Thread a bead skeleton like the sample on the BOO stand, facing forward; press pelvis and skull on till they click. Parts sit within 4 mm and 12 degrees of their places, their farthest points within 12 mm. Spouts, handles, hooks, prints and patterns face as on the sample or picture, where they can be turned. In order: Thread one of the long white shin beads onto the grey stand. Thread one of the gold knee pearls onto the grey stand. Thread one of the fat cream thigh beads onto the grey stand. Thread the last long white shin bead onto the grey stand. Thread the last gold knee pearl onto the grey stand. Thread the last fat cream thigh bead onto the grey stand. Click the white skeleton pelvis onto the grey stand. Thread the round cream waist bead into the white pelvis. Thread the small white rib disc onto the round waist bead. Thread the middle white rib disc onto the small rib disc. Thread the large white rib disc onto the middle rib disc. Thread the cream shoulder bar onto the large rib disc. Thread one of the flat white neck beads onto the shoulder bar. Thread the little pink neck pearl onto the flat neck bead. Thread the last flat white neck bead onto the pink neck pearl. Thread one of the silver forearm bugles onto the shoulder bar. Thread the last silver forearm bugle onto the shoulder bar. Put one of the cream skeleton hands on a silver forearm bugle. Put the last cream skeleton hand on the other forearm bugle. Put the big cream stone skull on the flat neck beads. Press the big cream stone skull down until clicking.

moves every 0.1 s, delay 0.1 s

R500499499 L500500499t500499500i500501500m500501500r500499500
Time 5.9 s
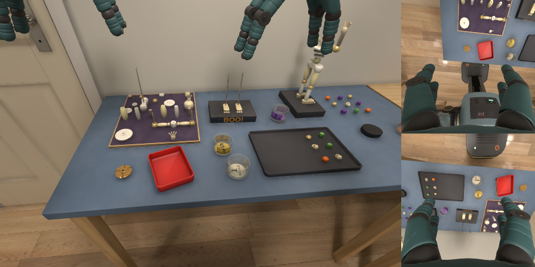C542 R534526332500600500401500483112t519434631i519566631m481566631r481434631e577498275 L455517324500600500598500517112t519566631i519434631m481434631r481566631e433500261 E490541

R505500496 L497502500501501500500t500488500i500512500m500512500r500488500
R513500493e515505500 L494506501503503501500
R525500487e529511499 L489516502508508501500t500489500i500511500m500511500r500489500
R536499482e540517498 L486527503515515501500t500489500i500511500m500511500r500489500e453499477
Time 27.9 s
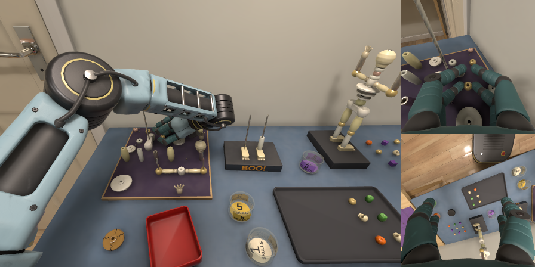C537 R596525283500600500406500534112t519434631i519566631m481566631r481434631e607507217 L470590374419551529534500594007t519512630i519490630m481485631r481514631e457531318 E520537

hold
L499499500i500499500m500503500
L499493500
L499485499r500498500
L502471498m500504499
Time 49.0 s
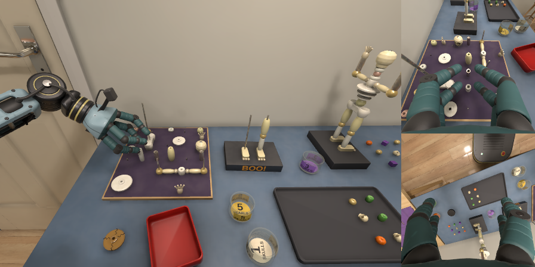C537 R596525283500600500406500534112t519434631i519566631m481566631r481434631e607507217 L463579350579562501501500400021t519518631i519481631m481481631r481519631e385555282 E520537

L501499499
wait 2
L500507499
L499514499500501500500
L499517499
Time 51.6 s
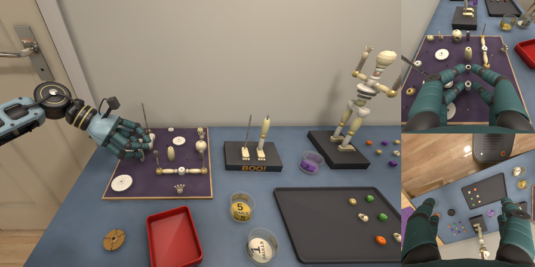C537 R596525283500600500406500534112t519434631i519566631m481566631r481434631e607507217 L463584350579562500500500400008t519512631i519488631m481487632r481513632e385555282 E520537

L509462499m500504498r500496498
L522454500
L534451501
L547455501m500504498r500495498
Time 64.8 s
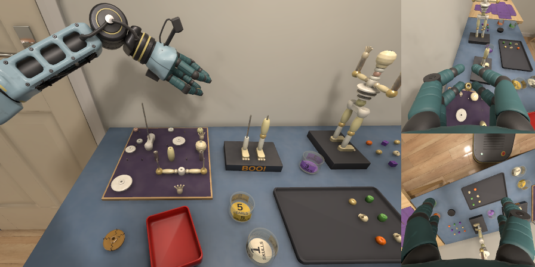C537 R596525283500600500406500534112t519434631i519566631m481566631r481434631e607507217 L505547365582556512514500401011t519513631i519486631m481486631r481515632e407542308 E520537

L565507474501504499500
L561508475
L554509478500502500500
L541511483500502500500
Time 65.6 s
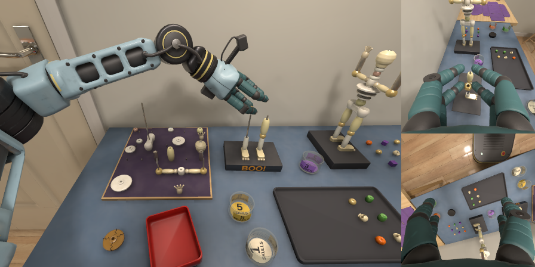C537 R596525283500600500406500534112t519434631i519566631m481566631r481434631e607507217 L534553353582556507509500400011t519513631i519486631m481486632r481514631e422538316 E520537

L500500499r500494498
hold
hold
L499500500
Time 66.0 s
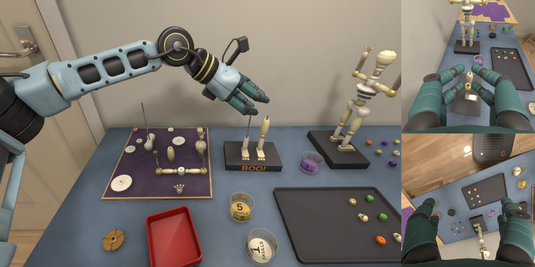C537 R596525283500600500406500534112t519434631i519566631m481566631r481434631e607507217 L535553353583556508509500400011t519513631i519486631m481486632r481514631e422538316 E520537

L498502500m500506497
L498504500
L499506500m500507497
L499507499
L499508499r500494499e498500499
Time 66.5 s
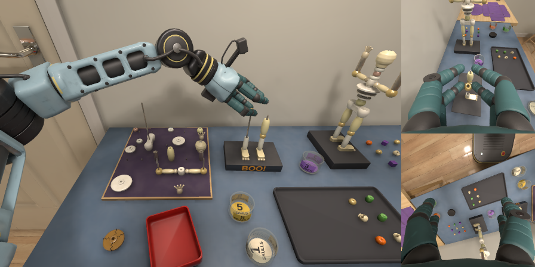C537 R596525283500600500406500534112t519434631i519566631m481566631r481434631e607507217 L535554353583556508509500400011t519513631i519486631m481486631r481514631e422539316 E520537

L499511499
L499515499
L500523499r500493498
L500530499
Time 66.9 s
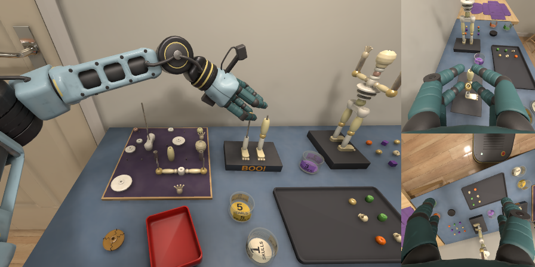C537 R596525283500600500406500534112t519434631i519566631m481566631r481434631e607507217 L535557353583556508509500400011t519513631i519486631m481486631r481514632e421539316 E520537

L500533500m500507498
L499531499
L499525499
L499519499r500493497
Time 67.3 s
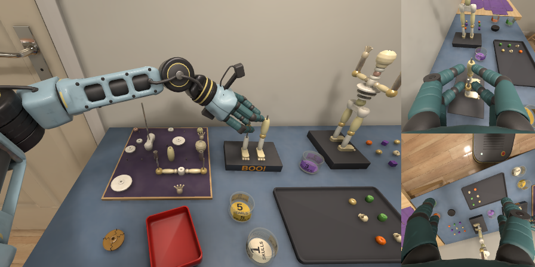C537 R596525283500600500406500534112t519434631i519566631m481566631r481434631e607507217 L535566353583556508509500400011t519513631i519486631m481486631r481514632e420543316 E520537

L499511499
hold
hold
Lm500507498
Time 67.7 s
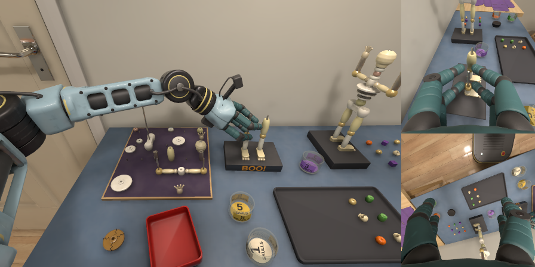C537 R596525283500600500406500534112t519434631i519566631m481566631r481434631e607507217 L535572353583556508509500400011t519513631i519486631m481486631r481514631e420545316 E520537

hold
hold
hold
hold
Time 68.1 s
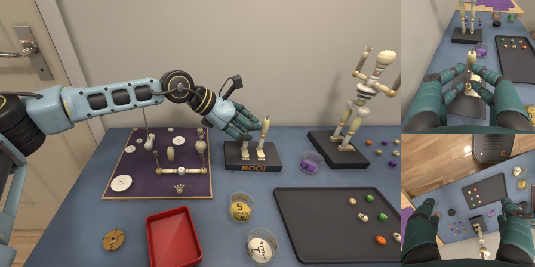C537 R596525283500600500406500534112t519434631i519566631m481566631r481434631e607507217 L535572353583556508509500400011t519513631i519486631m481486631r481514631e420545316 E520537

L499500500r500492497
hold
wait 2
Lt500507500i500493500m500500498r500499497
L499499499m500498498r500501497
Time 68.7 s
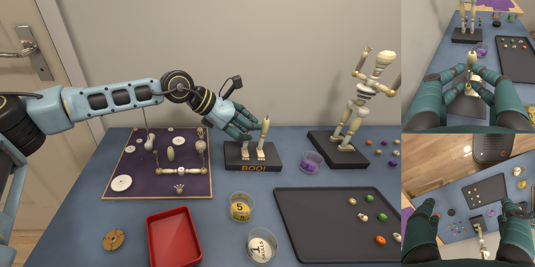C537 R596525283500600500406500534112t519434631i519566631m481566631r481434631e607507217 L534572354583556508509500400011t519513631i519486631m481486631r481514631e420545316 E520537

Lm500497498r500501497
L499497499m500497499r500501499
L497490499m500496501r500503500
L494482499500499500500t500502500i500499500m500495502r500505502
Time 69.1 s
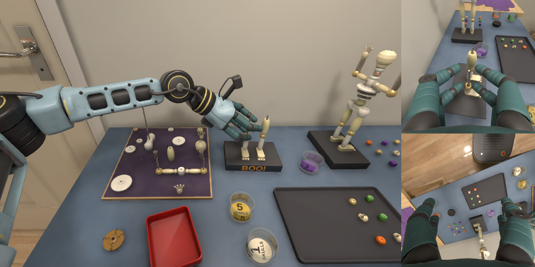C537 R596525283500600500406500534112t519434631i519566631m481566631r481434631e607507217 L534572354583556508509500400024t519520631i519480631m481483629r481516629e420545316 E520537

L480476498500496501500r500505502
L465475496500493503500m500497501r500504502e475487484
L450484495499487505500
L441497494498483507500
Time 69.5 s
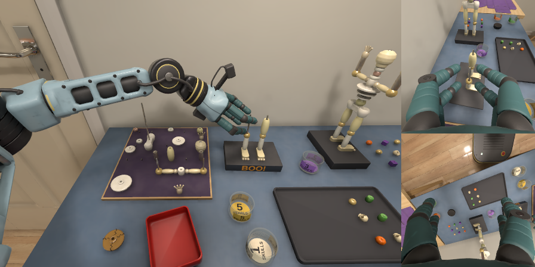C537 R596525283500600500406500534112t519434631i519566631m481566631r481434631e607507217 L527565353581557512514500401027t519522631i519479631m481479631r481521631e416543314 E520537

L437508495498479508500
L437514495497477509500
L437517495496476510500
L436519495496477509500
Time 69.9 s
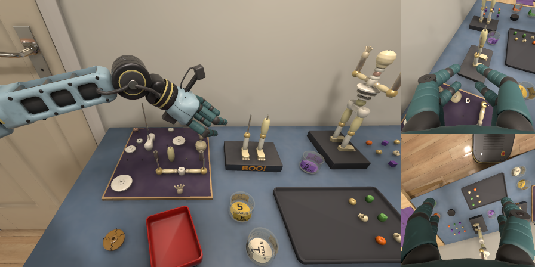C537 R596525283500600500406500534112t519434631i519566631m481566631r481434631e607507217 L511566353574563525532500405027t519522631i519479631m481479631r481521631e402542304 E520537

L439519495496480508500
L444519496496483506500
L457520497497489505500
L471520497
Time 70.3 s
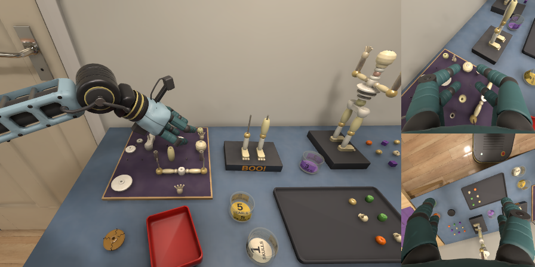C537 R596525283500600500406500534112t519434631i519566631m481566631r481434631e607507217 L489573352560570539555500416027t519522631i519479631m481479631r481521631e392547294 E520537

L484515498
hold
hold
hold
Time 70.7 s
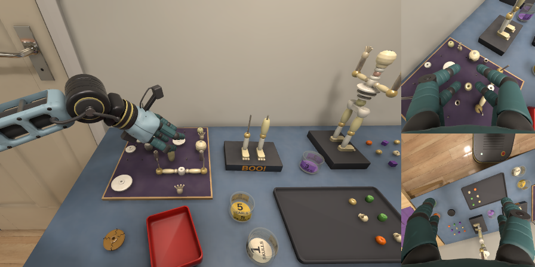C537 R596525283500600500406500534112t519434631i519566631m481566631r481434631e607507217 L484578351557572540557500418027t519522631i519479631m481479631r481521631e389551289 E520537

hold
L500506499500499500500
L501513499
L501518499
L500518499
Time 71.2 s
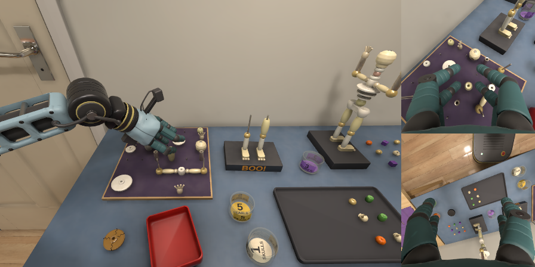C537 R596525283500600500406500534112t519434631i519566631m481566631r481434631e607507217 L483580351556572540558500419027t519522631i519479631m481479631r481521631e388551289 E520537

L500515499
L500511499
L500507499
hold
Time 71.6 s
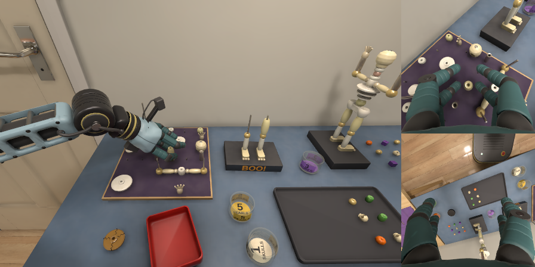C537 R596525283500600500406500534112t519434631i519566631m481566631r481434631e607507217 L484585351556572540558500419027t519522631i519479631m481479631r481521631e388552288 E520537

hold
Lt500495500i500506500m500505500r500495500
hold
Lt500495500m500505500r500495500
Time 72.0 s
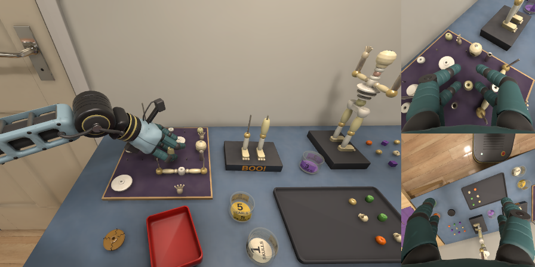C537 R596525283500600500406500534112t519434631i519566631m481566631r481434631e607507217 L484586351556572540558500419022t519520631i519481632m481481631r481520631e388552288 E520537

Li500504499m500504499r500497499
Lt500496499i500508498m500507498r500493498
Li500507498
L500500499t500499500i500498500m500501500r500499500
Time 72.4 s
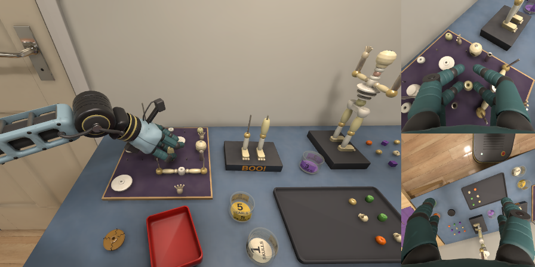C537 R596525283500600500406500534112t519434631i519566631m481566631r481434631e607507217 L484586351556572540558500419011t519515631i519488630m481484631r481516631e388552288 E520537

Lt500501501
Li500495501r500499500
Lr500498500
Lm500502500
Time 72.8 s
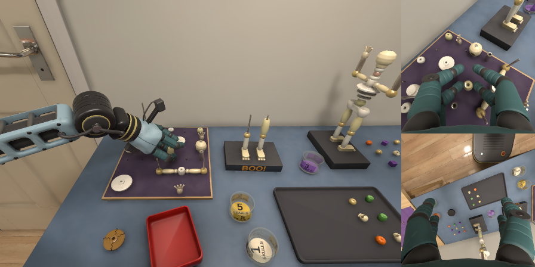C537 R596525283500600500406500534112t519434631i519566631m481566631r481434631e607507217 L484586351556572541558500419014t519515631i519485631m481484631r481517631e388552288 E520537

Lr500497500
L500498499
L500493499
L502486499m500503499
L511476500500502500500r500497499
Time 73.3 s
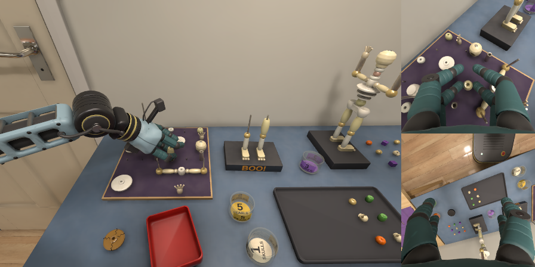C537 R596525283500600500406500534112t519434631i519566631m481566631r481434631e607507217 L484585351556572540558500419014t519515631i519485631m481483632r481516632e388552288 E520537

L522468501500504500500e513483519
L536463502500509500500e521475528
L547461502500514500500m500504499e530470534
L553461502500518500500r500496499e536469536
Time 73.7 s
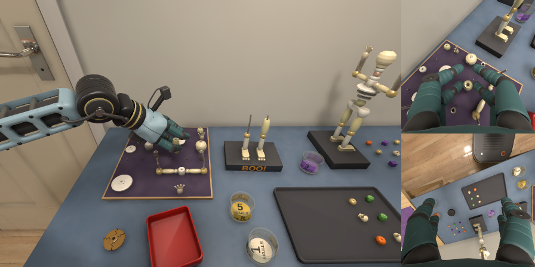C537 R596525283500600500406500534112t519434631i519566631m481566631r481434631e607507217 L488578352557572539556500417014t519515631i519485631m481484632r481516632e392548293 E520537

L556461502500521499500e541470535
L556462502500523499500m500504498r500496498e545474534
L556462502501524499500
L556462502501524499500
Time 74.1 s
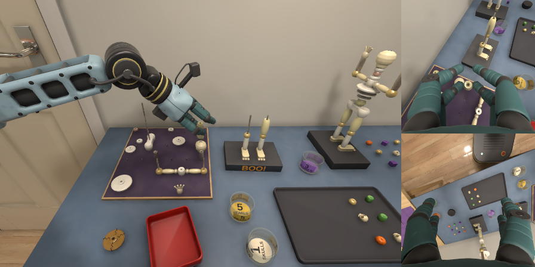C537 R596525283500600500406500534112t519434631i519566631m481566631r481434631e607507217 L504566352563573527539500408014t519515631i519485631m481484632r481516632e404538304 E520537

L556462502501523499500
L553464502500520499500m500505499
L548469501500516499500
L539480501500511499500
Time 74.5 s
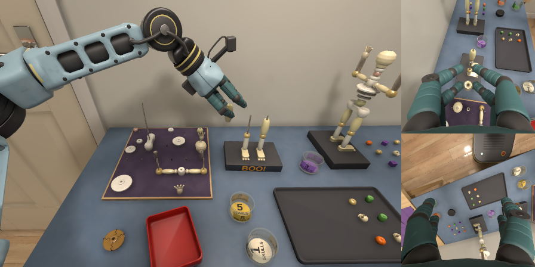C537 R596525283500600500406500534112t519434631i519566631m481566631r481434631e607507217 L522555353568573509514500401014t519515631i519485631m481484631r481516631e421533314 E520537

L528491500r500495499
L516497500501503499500
L507499500
Lr500495498
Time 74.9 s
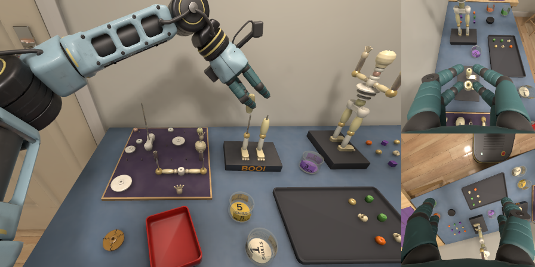C537 R596525283500600500406500534112t519434631i519566631m481566631r481434631e607507217 L535549353569572500501499400014t519515631i519485631m481484631r481516631e432531317 E520537

Lm500505498
hold
Lr500495498
L499501499
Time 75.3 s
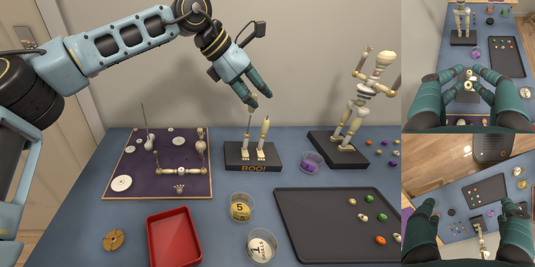C537 R596525283500600500406500534112t519434631i519566631m481566631r481434631e607507217 L535548354569572501501500400014t519515631i519485631m481484631r481516631e433531317 E520537

L499501498
L499503498m500506498r500494498
L499505498
L499507498
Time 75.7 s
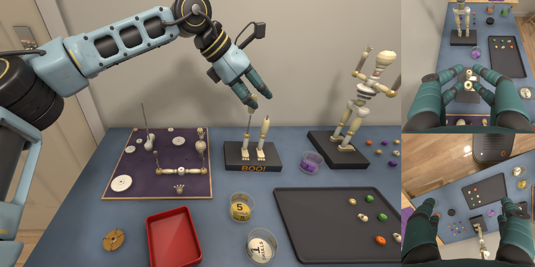C537 R596525283500600500406500534112t519434631i519566631m481566631r481434631e607507217 L535549353569572501501500400014t519515631i519485631m481484631r481516631e433531317 E520537

L499508499
L500511499
L500516499e497503500
L500523499
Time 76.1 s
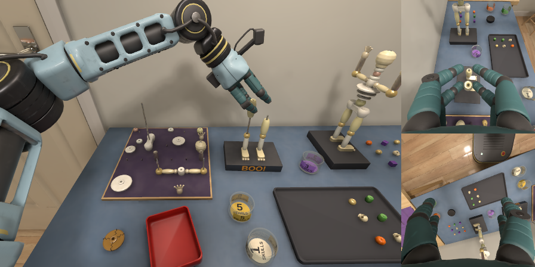C537 R596525283500600500406500534112t519434631i519566631m481566631r481434631e607507217 L535552353569572501501500400014t519515631i519485631m481484631r481516631e432532317 E520537

L499529499
L499531499
L499527499
L499519499r500493499
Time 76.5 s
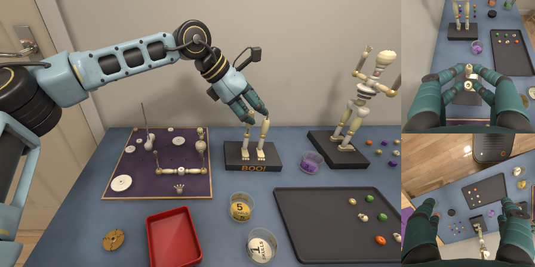C537 R596525283500600500406500534112t519434631i519566631m481566631r481434631e607507217 L535561353569572501501500400014t519515631i519485631m481484631r481516631e430534318 E520537

hold
L499504499m500507498
hold
hold
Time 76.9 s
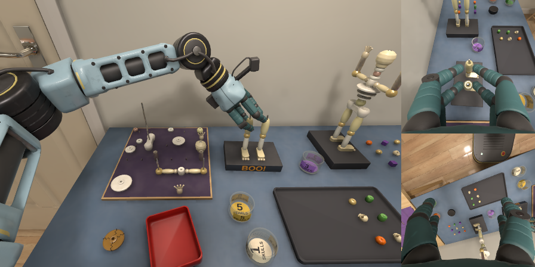C537 R596525283500600500406500534112t519434631i519566631m481566631r481434631e607507217 L535565353569572501501500400014t519515631i519485631m481484631r481515632e430536318 E520537

Lr500493497
Lt500505499i500495500m500501498r500499497
Lt500506500i500494501m500499499r500501498
Li500494500m500498499r500502498
